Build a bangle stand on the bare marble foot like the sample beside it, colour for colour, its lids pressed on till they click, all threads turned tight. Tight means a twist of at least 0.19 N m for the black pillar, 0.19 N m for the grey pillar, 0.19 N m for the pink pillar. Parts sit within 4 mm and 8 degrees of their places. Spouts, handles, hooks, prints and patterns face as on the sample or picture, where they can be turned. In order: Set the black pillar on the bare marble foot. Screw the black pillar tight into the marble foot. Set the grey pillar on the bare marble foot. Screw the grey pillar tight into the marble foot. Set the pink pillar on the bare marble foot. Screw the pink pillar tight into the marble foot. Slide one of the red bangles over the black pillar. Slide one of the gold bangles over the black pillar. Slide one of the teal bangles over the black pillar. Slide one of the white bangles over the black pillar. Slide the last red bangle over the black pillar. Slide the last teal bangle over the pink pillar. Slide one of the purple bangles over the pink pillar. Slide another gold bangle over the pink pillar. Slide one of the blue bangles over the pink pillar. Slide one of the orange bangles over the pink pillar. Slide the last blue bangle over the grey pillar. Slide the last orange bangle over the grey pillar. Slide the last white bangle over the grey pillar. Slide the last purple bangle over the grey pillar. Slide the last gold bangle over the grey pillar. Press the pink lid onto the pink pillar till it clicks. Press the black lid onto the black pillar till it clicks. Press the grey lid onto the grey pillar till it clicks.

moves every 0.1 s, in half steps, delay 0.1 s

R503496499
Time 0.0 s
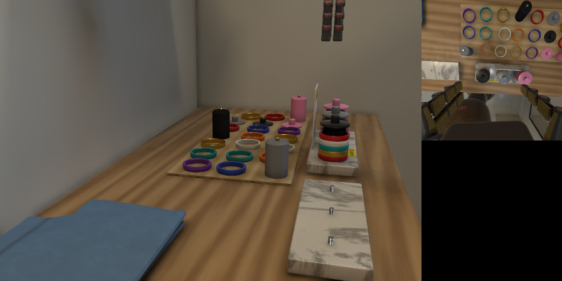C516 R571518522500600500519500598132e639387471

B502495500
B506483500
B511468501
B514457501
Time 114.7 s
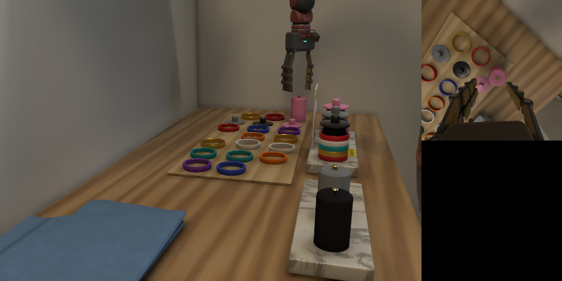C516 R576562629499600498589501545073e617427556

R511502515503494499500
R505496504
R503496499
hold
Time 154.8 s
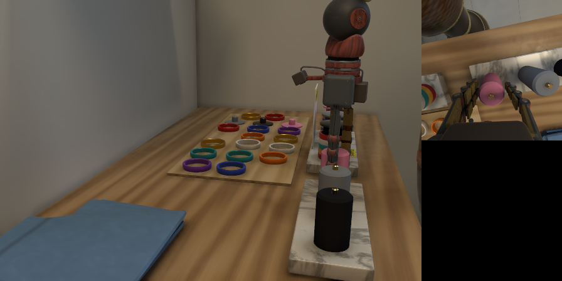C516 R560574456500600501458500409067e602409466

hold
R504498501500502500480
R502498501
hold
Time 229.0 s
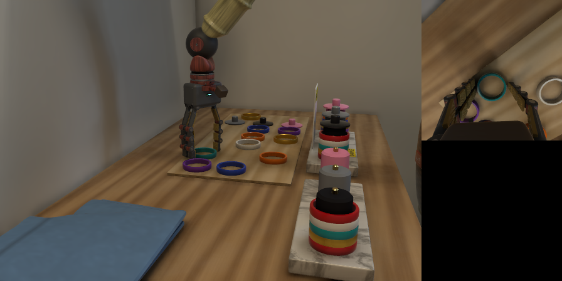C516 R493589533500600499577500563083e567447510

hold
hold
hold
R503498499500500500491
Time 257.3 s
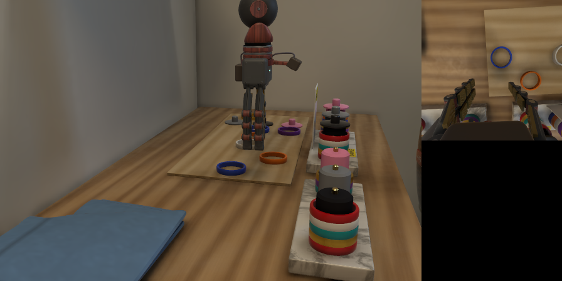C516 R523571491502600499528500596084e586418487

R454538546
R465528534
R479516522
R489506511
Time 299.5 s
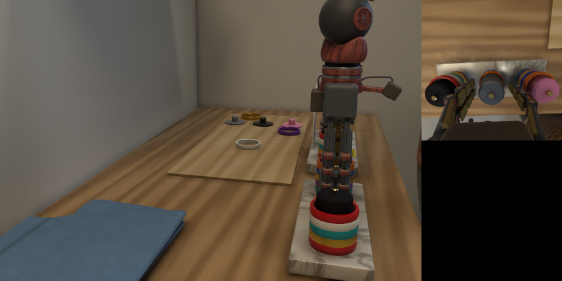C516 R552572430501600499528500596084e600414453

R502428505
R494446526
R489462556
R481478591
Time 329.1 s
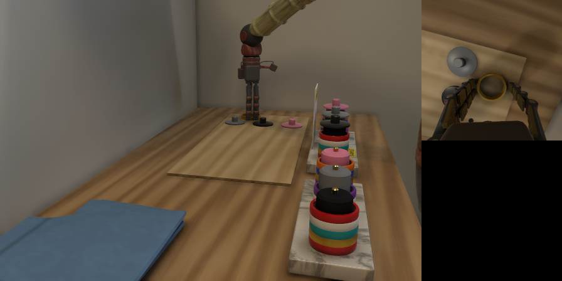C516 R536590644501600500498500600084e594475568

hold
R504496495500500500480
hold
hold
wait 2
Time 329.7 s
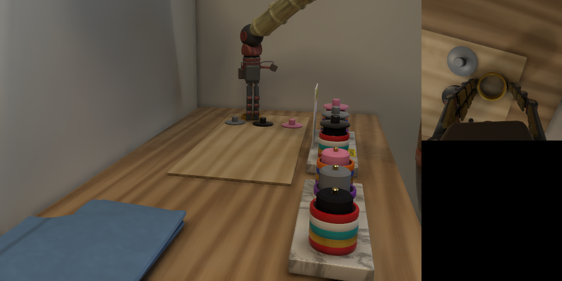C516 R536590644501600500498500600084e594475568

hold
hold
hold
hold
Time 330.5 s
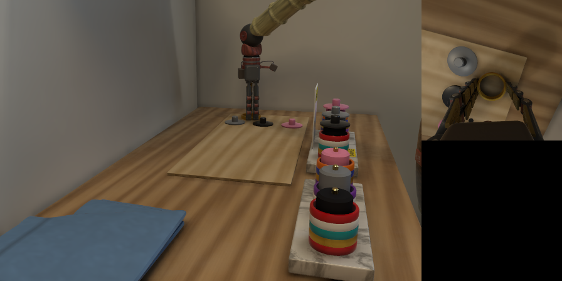C516 R536589644501600499498501600071e594475568

R503448493
R503442482500502500500
R502450458500504500500
R501464432500504500500
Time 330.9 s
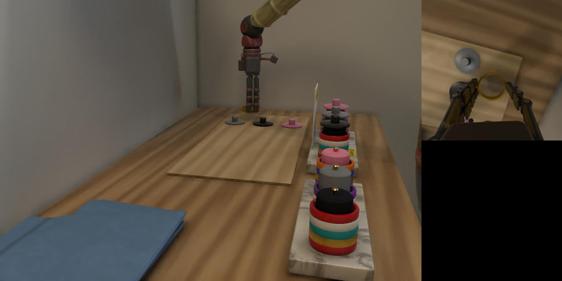C516 R536581642500600500499500600071e595466566

R502474402500504500500
R504476379498504499500
R504478368498504499500
R502478368498506499500
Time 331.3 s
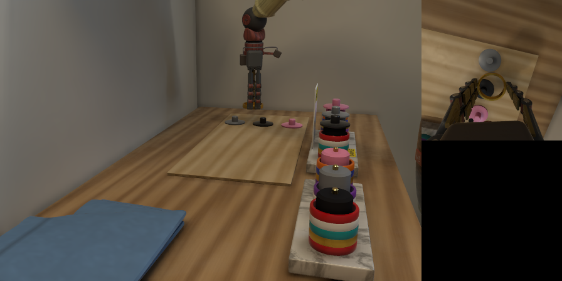C516 R536575623500600500502500600071e595448556

R502480368498506499500
R504478368498504499500
R504478368496504499500
R505478367496506499500
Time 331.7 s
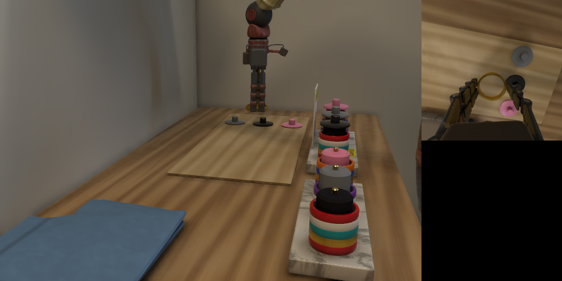C516 R537571595500600501506499600071e595432541

R505480367
R505480367498504499500
R504478368498504499500
R504478368498506499500
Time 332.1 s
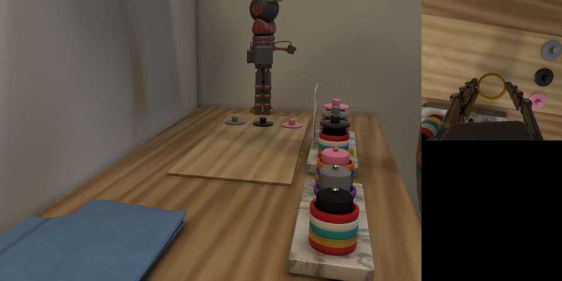C516 R537568567501600500509499600071e596421526

R507480367
R507480367497504501500
R507478367497506501500
R506478369
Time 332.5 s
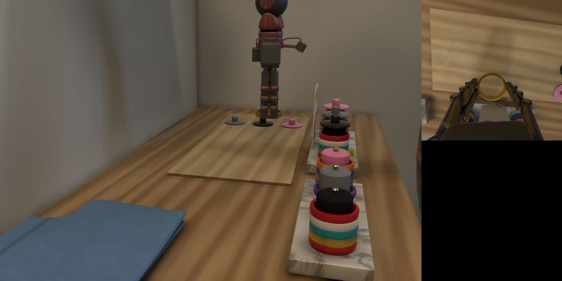C516 R538564539500600501513499599071e599412510

R509480368498504499500
R511480369496506499500
R511480369
R510478371498504499500
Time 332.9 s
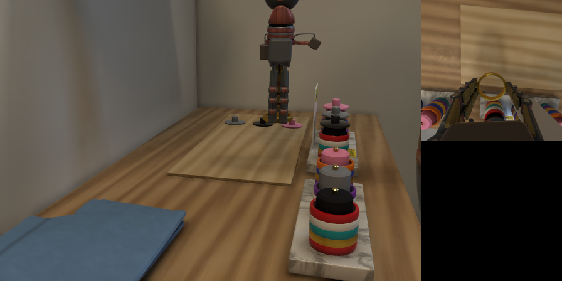C516 R540560511500600501517499599071e602407495

R512478371498504499500
R512480370496504500500
R515484368496506500500
R516488371
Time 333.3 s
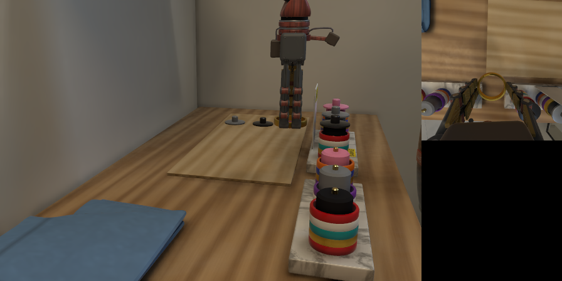C516 R543556482500600501520499598071e606403481

R519492370498504499500
R521496371498506499500
R522498373496506500500
R523500382496504500500
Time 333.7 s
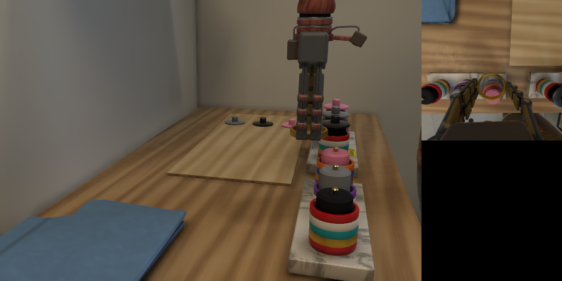C516 R547555455500600502524498597071e609402468

R522504401496504499500
R517508423498504499500
R512510449
R507508471497502501500
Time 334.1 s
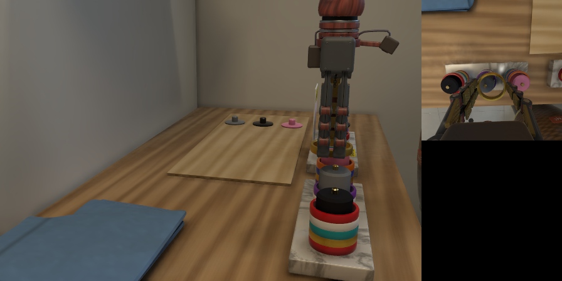C516 R551557433501600501527499596071e609404458

R503502486
hold
R502496501
hold
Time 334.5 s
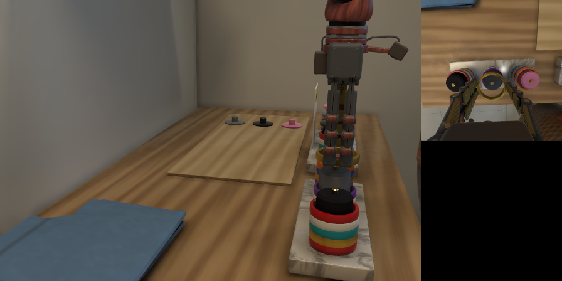C516 R552558429500600500528500596071e609404456

hold
hold
R503496503
R502496505
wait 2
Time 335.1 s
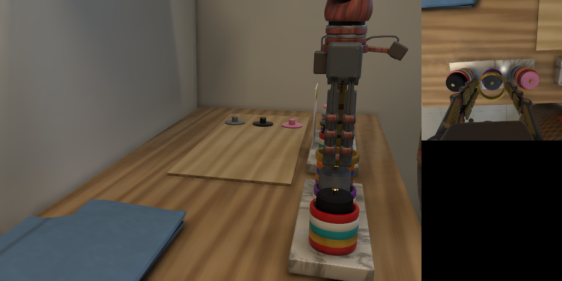C516 R552558429500600500528500596071e609404456

hold
R501508503
R501520503
R503536503
R501546503
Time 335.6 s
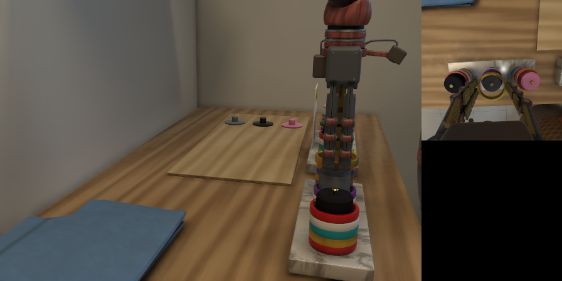C516 R552562429500600500528500596071e606407455

R503540503
R504528501
R502516501
R504512501
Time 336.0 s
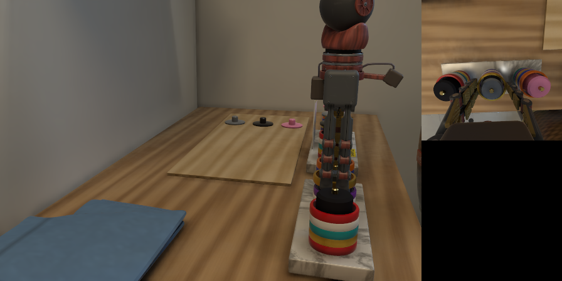C516 R552569430500600500528500596071e603411454

hold
hold
R502498501500500500512
hold
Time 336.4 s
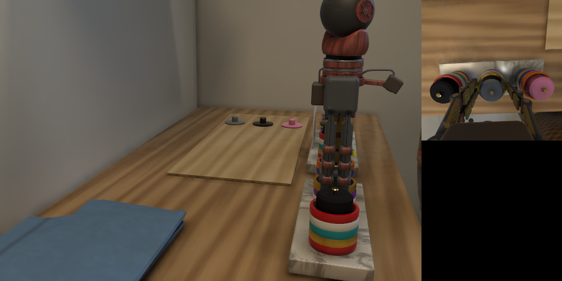C516 R552571430500600500528500596071e602412453

hold
hold
hold
hold
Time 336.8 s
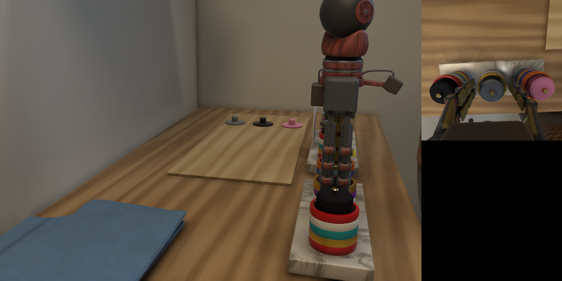C516 R552572429500600500528500596083e601412453

R503494503
R503480503
R502464501
R502442501
R502432507
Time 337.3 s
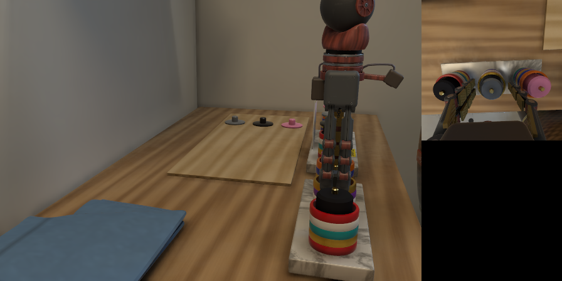C516 R552568430500600500528500596083e604410454

R495440530
R487460560
R476480594
R471492618
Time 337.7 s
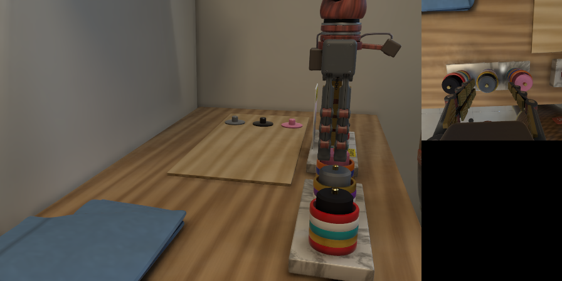C516 R550557436500600500528500596083e609403460

R472498631
R475498634
R480498634
R484502633
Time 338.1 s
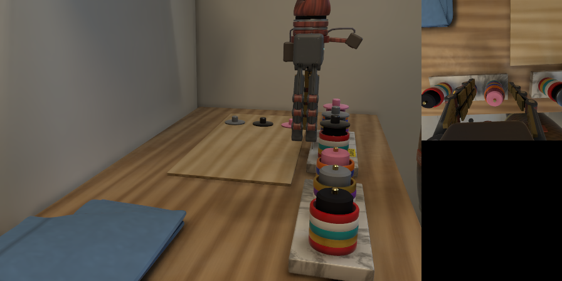C516 R544556462501600499528501596083e607403473

R488508635
R492514636
R494518635
R499518635
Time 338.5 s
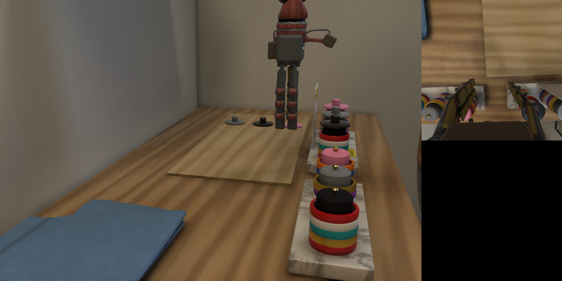C516 R541558490501600498528501596083e604404486

R503518634
R509516637
R513516636
R516516635
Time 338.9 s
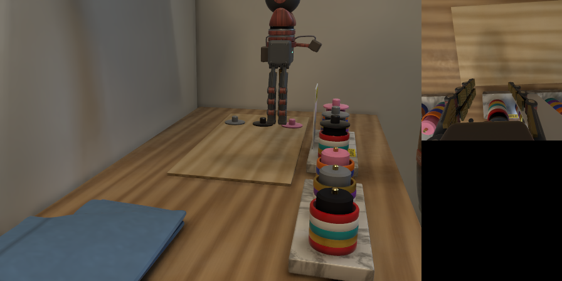C516 R541562519501600498528501596083e601408501

R521518633
R524518632
R528518631
R533518631
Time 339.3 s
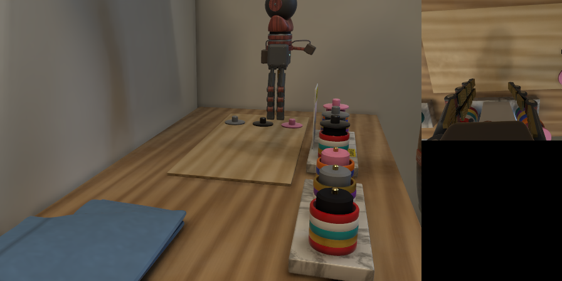C516 R545566547500600498528502596083e601414516

R538518629
R540520627
R544522624
R547526621
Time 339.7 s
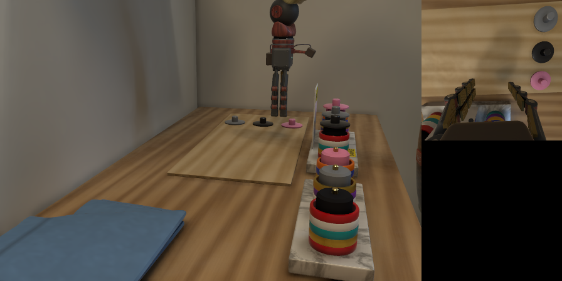C516 R553571575500600498528502596083e603420532

R547526617
R548524609
R543520592
R536516572
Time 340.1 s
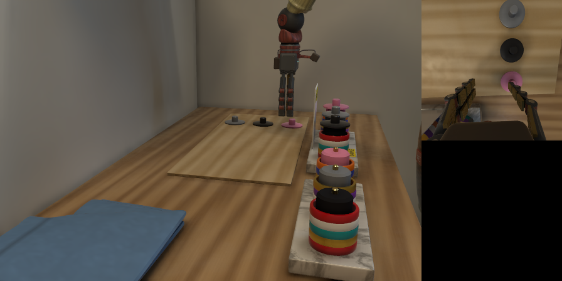C516 R563577601500600498528502596083e607429547

R524508548
R515502527
R506500511503500499500
hold
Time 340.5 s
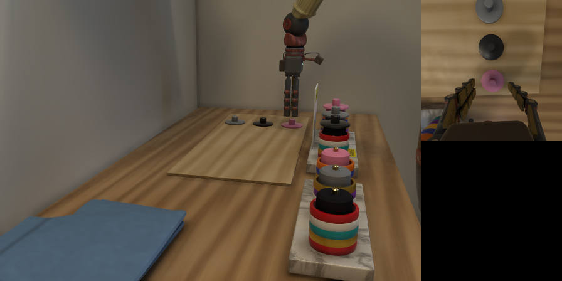C516 R568580612500600499528501596083e610433554

hold
hold
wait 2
R502496494
hold
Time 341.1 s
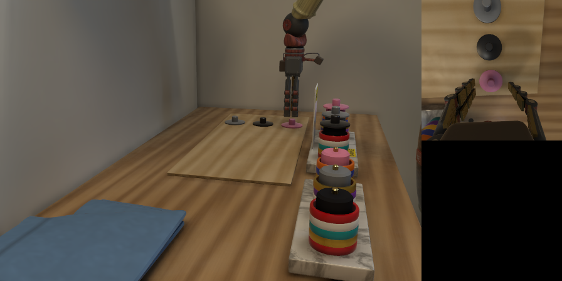C516 R568580613501600499528500596083e610434554

hold
hold
R501504496500500500460
R501514496500500500460
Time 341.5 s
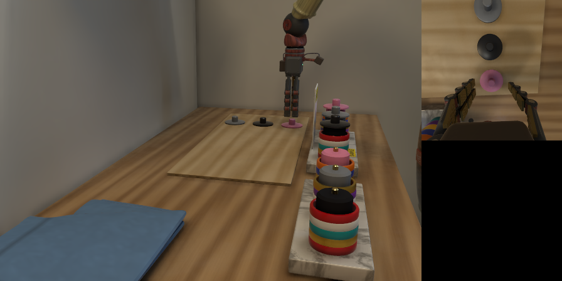C516 R569580613501600500528500596083e610433554

R501524496500500500460
R501528498
R501524498502500501462
R501514498
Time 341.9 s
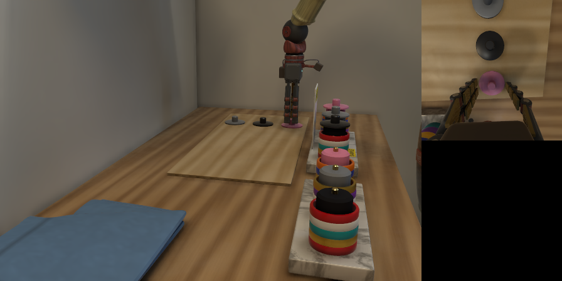C516 R568586612501600499528501596066e609437555

hold
R501498496
hold
hold
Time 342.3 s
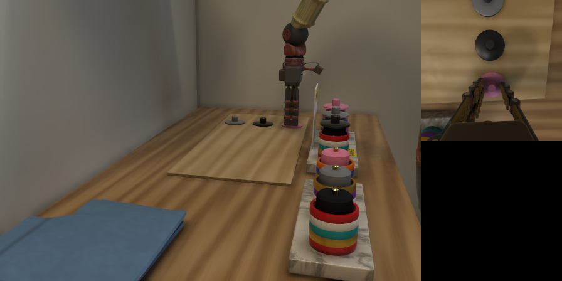C516 R568587612500600500528500596040e608438556

hold
hold
R501496498500500500470
hold
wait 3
